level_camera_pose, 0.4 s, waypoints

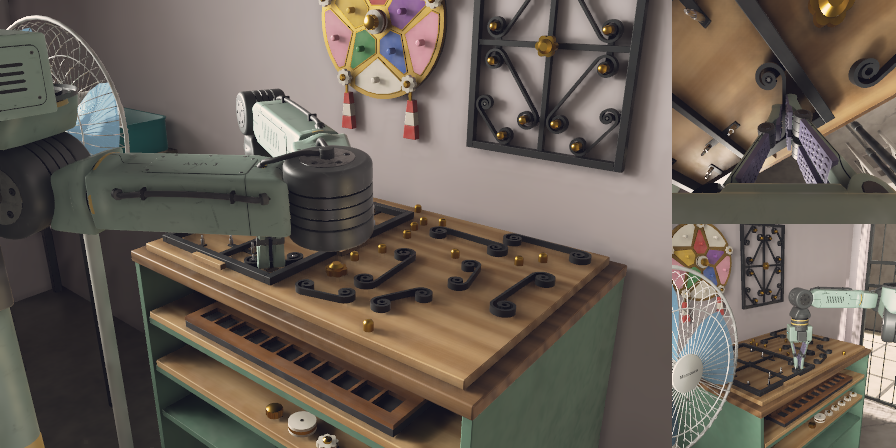R -119 439 999, 0 100 0, 17 0 -99, 3. Base. Camera 477, -1 36 93, 100 2 0
R470610500500600500517500401003 B500500500

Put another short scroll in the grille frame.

R470610500500600501517501401014
